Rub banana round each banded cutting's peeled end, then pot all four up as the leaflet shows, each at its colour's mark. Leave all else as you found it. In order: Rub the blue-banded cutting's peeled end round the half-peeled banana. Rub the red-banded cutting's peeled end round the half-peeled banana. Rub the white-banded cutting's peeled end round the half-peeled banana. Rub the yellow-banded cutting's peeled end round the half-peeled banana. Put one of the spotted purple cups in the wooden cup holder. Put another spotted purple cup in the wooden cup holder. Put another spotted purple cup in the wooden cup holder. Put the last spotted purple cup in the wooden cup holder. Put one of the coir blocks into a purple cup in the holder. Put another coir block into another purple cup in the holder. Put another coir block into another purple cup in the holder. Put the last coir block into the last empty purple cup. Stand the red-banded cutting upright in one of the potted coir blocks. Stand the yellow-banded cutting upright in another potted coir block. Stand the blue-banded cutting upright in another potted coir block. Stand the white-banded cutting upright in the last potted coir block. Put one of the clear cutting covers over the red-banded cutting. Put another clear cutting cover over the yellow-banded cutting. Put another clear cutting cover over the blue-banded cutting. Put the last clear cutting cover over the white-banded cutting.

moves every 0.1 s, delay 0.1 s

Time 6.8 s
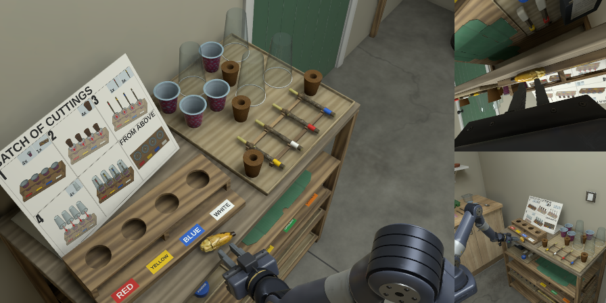C552 R499775392450542576417500445020e564674334

hold
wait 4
R497508504499500500500
R493516507
R493515508
R494507507
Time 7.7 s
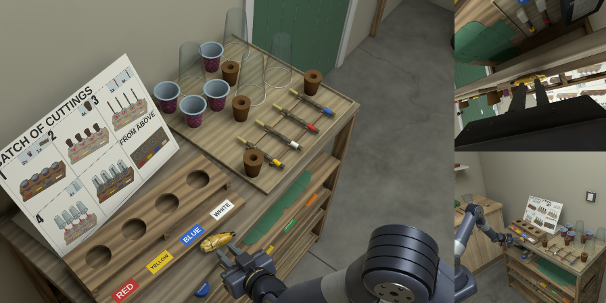C552 R497779394450543576416500445020e561679336

R496502508
R497500508
R497499507
R496499506
R498499504
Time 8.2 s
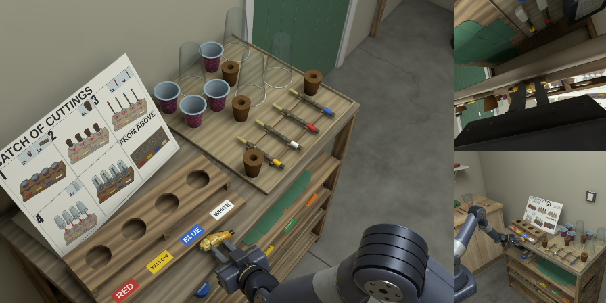C552 R494780398450542576416500445020e561681338

hold
hold
R505491493
R510480486
R509465490502499498500
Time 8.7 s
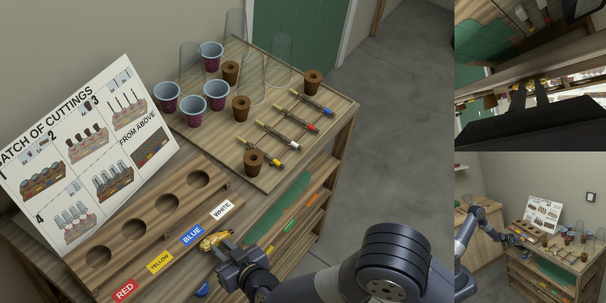C552 R496776396450542576417500445020e563677336

R505455502506497494507
R501460520515492485500
R500473535524486476500
R500483541528484471500
R502487541530485470500
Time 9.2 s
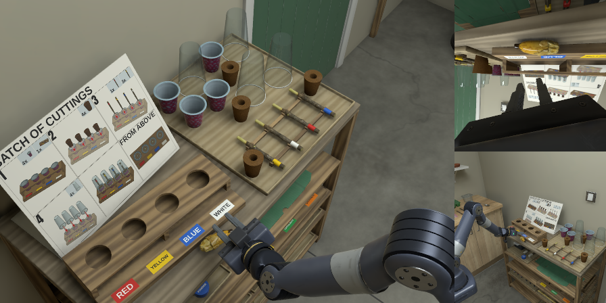C552 R496759407449534579435544439027e570670340

R503488540531486470500
R505489539530487469500
R507490538530489468500
R508490538531489468500
R509490537531490468500
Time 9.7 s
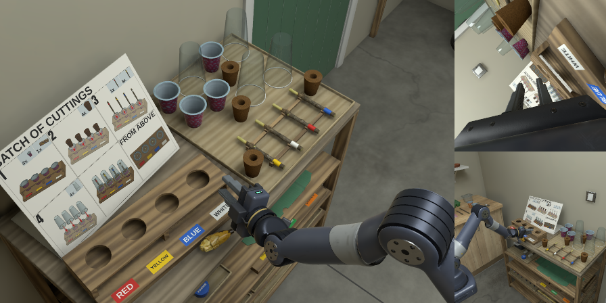C552 R499754429446519582491596472027e572676351

R511490535530492468500
R512492534530493468500
R513492533530493468500
R515493532530494467500
R516493531530496467500
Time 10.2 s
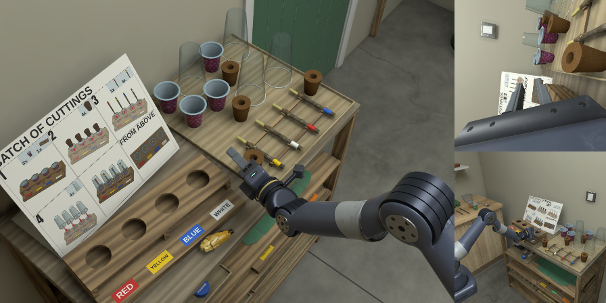C552 R505750448442506582549582529027e577681362

R517495531530497467500
R518496530530497467500
R519496528530497467500
R521497527531498466500
R521498526531498467500
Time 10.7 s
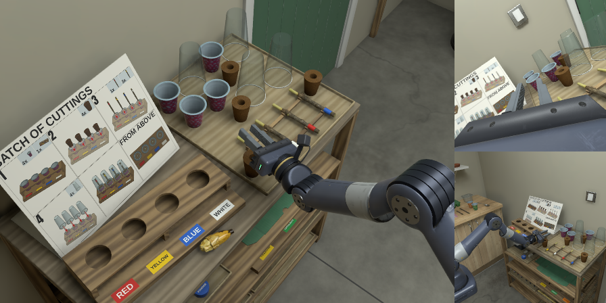C552 R515748464439497579579511561027e584686373

R522499525531499467500
R523499523530500467500
R524501523530500467500
R525502522530500467500
R526504521530500467500
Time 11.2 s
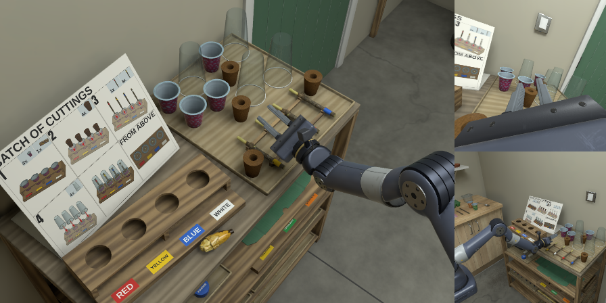C552 R527749477435492575559432544027e593692382

R527503519530500467500
R529505519531501467500
R530506518531501467500
R530507517531500467500
R530508515530500467500
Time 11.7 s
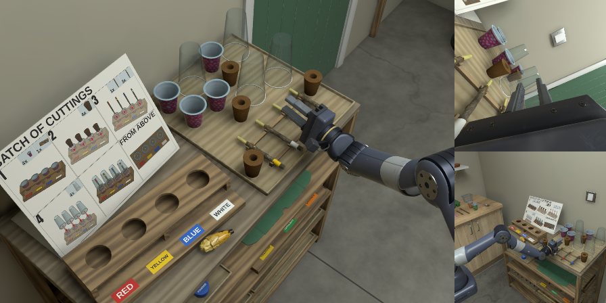C552 R542752488430492571504400492027e604698389

R532510514531500467500
R533511513531500467500
R535512513531500467500
R535513511531499467500
R536514510530499467500
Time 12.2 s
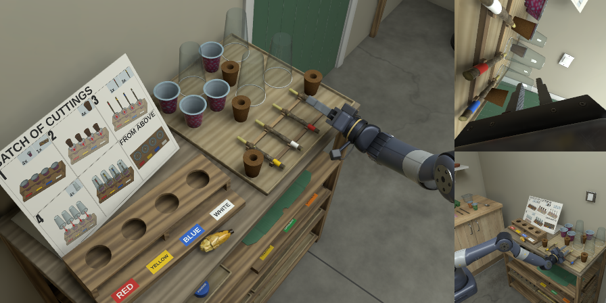C552 R560759495426497567449437441027e616704394

R538514509530498466500
R536516508529498468500
R528518505522498477500
R516519502513498486500
R507512500506499493500
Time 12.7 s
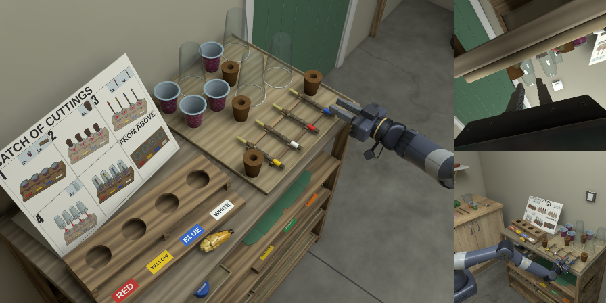C552 R576769499424504565435498424027e626711397

R503504499
hold
hold
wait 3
R499498498
hold
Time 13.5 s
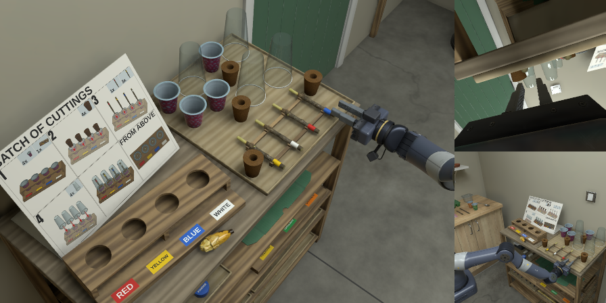C552 R577770499424504565435500424027e626712397

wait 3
R500499499
hold
hold
R497507502500501500500
R493514506
R492515507500501499500
R493512506
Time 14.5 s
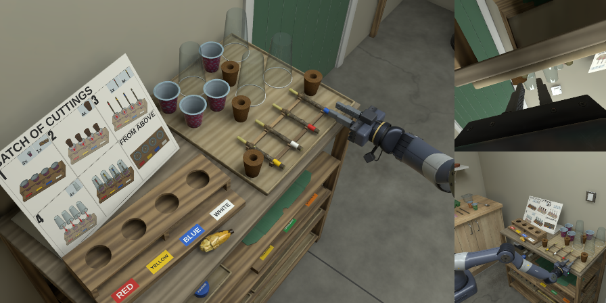C552 R574774501425505566434500425027e625718398

R495508504
R497505502
hold
R499500499
R500500499500500500473
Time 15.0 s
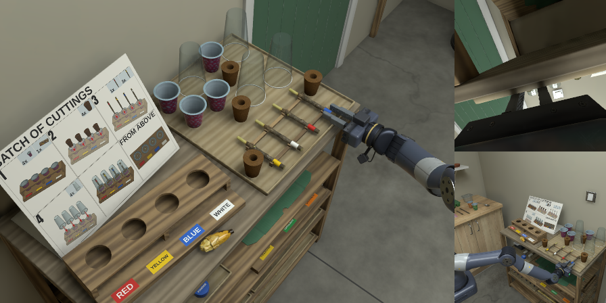C552 R573777503425505566434500425027e624722398

hold
hold
hold
hold
hold
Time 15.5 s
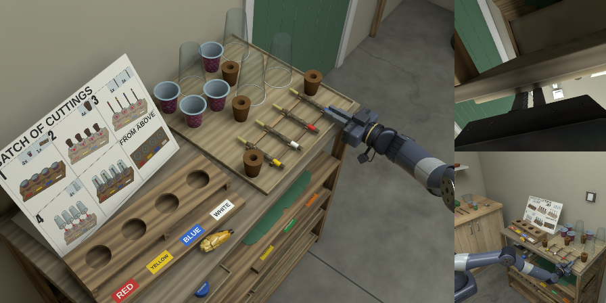C552 R573777503425505566434501425012e624722398

hold
R499500498
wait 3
R498486497
R496472494
R492459485500500501500
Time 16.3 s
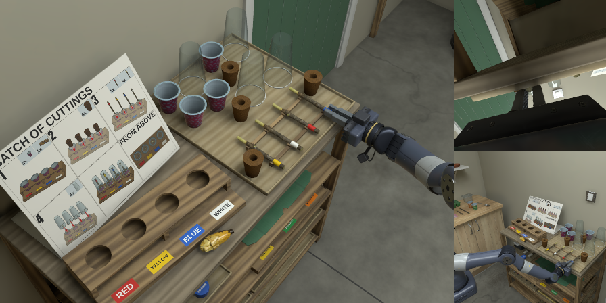C552 R571772502425505566434500425012e623716397

R489460474499500502500
R487474461494500507500
R485490449490500512500
R485499444488500515500
R485501443487500516500
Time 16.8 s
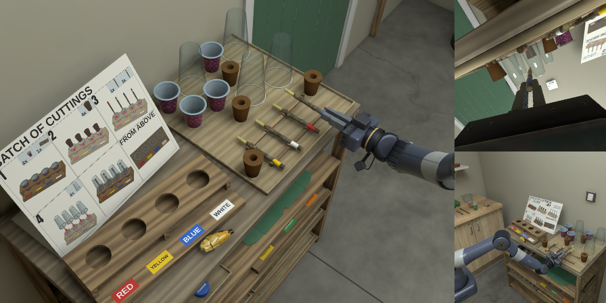C552 R564761480425502566435481427012e618693391

R485503443486500517500
R484503443487500517500
R485502444487500516500
R485502443487499516500
R484502444487499517500
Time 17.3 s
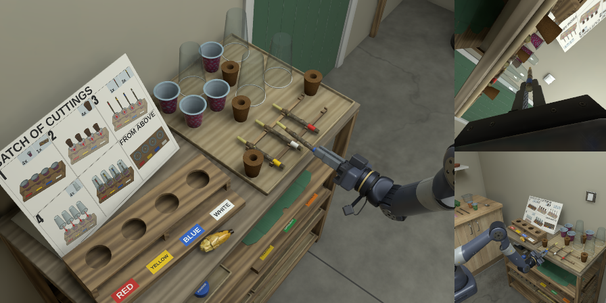C552 R556763450425497567446445437012e609685385

R482504444487499517500
R478503446488499517500
R475503447488499517500
R472503450488498516500
R470503452488498516500
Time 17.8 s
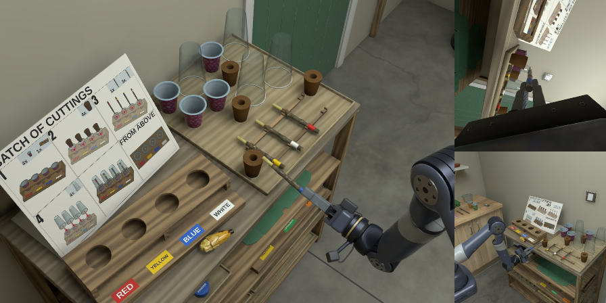C552 R544765421426490567469418453012e590687377

R468503453488498516500
R466503452488498516500
R466503453488498516500
R467503455488498516500
R468503455489497516500
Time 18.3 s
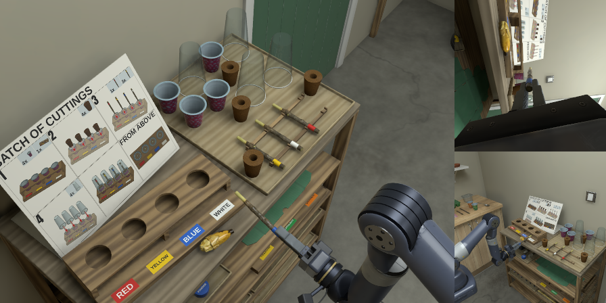C552 R525767396428483567497404473012e566693358

R468504454489497516500
R470514458489497515500
R475522466492498512500
R485527479495499507500
R495524491
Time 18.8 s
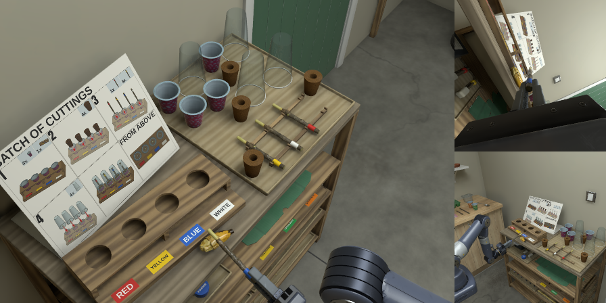C552 R511776376430477567521403490012e550705338

R501514498
R501504500
hold
hold
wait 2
R502499501
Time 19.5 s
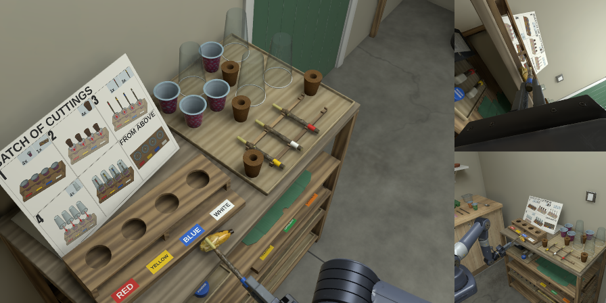C552 R510780376429478567521403490012e549709338

hold
R502500501
hold
hold
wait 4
R500499500514504487500
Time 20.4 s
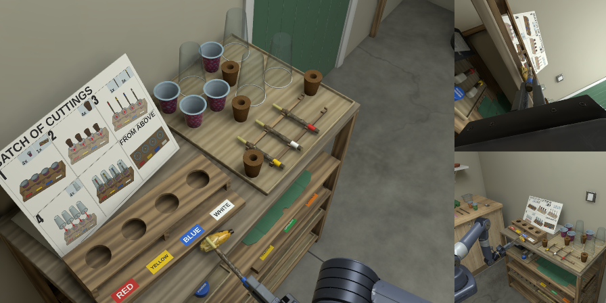C552 R511780376429478567521403490012e549709338

R499500500528508474500
R499501501532510470500
R499501501533511469500
R499501500533510469500
R498501500533510468500
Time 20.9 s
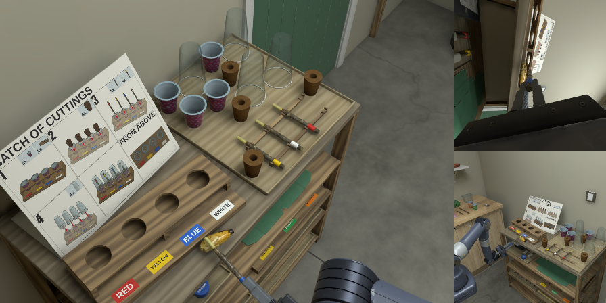C552 R510781376430477567471422444012e549710338

R499501501534510468500
R499500501531510471500
R500500501519506482500
R500500500507502494500
hold
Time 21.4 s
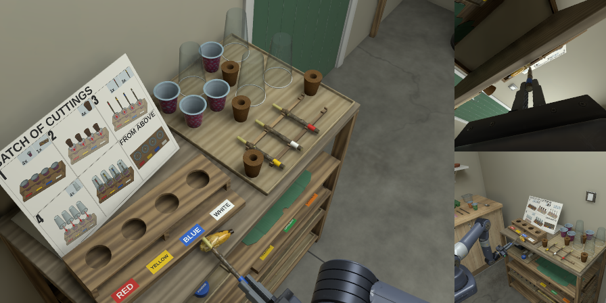C552 R509781377429478567437477426012e549710338

R501499500500500500500
hold
hold
hold
hold
R501503500
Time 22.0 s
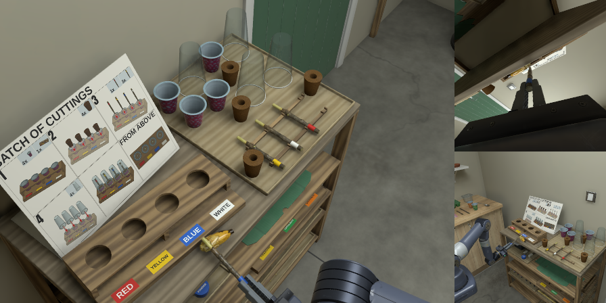C552 R509781377429477567437478426012e549710338

R501506501
R501504501
R501501501
R501500500
hold
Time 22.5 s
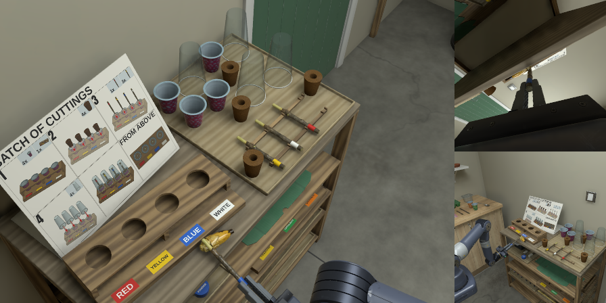C552 R508784377429477567437478426012e548713338

hold
R501499500485495514500
R501499500469491529500
R501499500463489535500
R501499500464489534500
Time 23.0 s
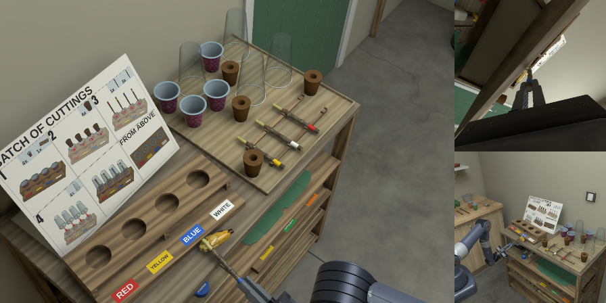C552 R508783377429477567460435436012e548712338

R501499500463489535500
R501498500463489535500
R501498500464489535500
R502499500466489532500
R501499500479493520500
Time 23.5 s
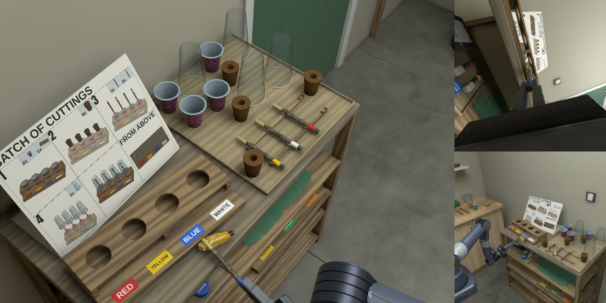C552 R509783377429477567525403494012e548712338

R501499501492498507500
hold
hold
hold
R501499500484495515500
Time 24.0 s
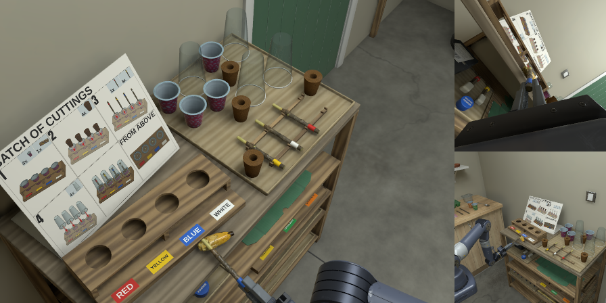C552 R509783377429478567531405501012e548712338

R502499500469491529500
R502499501464489534500
R501499501464489534500
R501499501463489535500
R501500500462488535500
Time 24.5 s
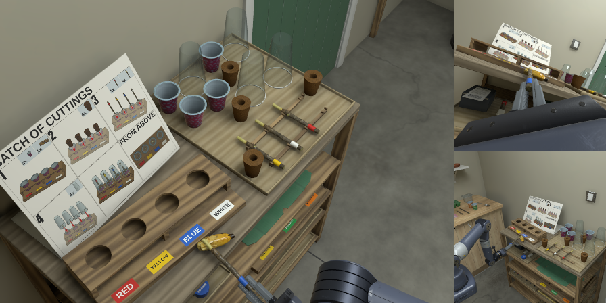C552 R509783377430477567569458558012e549712338

R501500500463488535500
R501500501464489534500
R501500501463489535500
R502500501465489533500
R502499500478493521500
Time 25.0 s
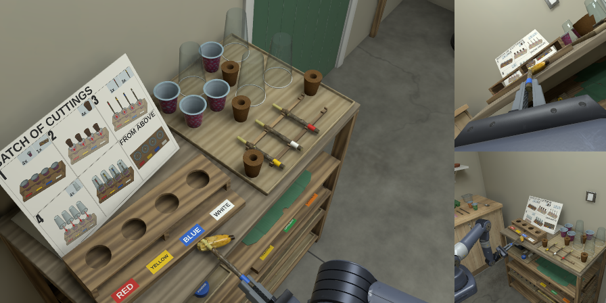C552 R509783377429477567552547571012e549712339

R501499500
R500499500498500501500
hold
hold
R501500500485495514500
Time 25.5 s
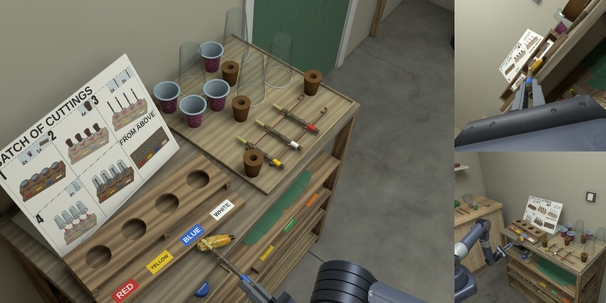C552 R509783377430478567547556568012e549712338

R501500500469490529500
R501500501464489535500
R501500501463489535500
R501500500463488535500
R501500500463488535500
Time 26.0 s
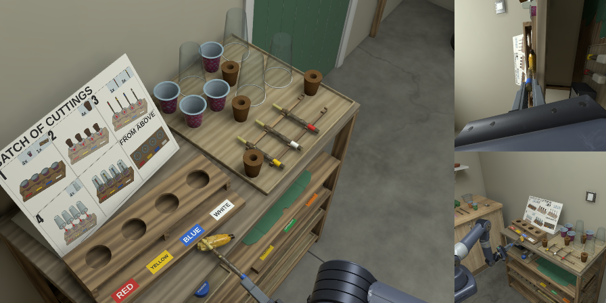C552 R509783377429478567488597519012e549712339

R501500500464489535500
R500500500463489535500
R500500500463489534500
R500499500463488535500
R501499500463489535500
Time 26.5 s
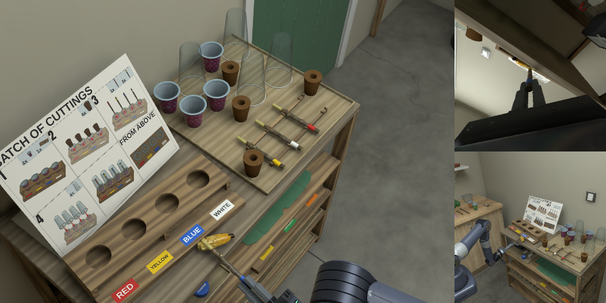C552 R509784377429477567436559452012e549713339

R501499500465490533500
R500499499478494520500
R501500500492498507500
hold
hold
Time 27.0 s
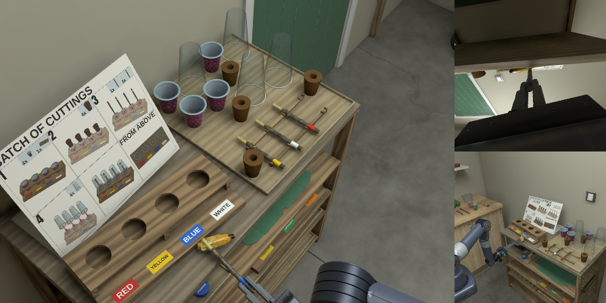C552 R509784377430478567429518432012e548713338

R501499500500500500500
hold
hold
hold
hold
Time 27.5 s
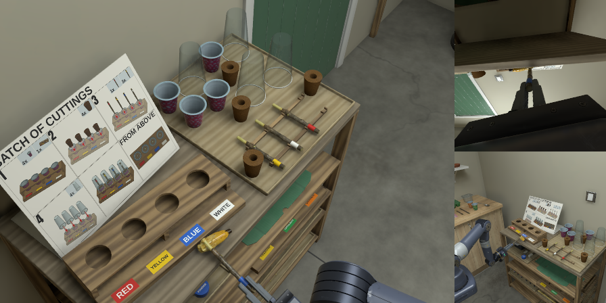C552 R509784377429478567429518432012e548713338

R501498500
R501497500503501497500
R501497500516505484500
R501496500531509471500
R501495500538511464500
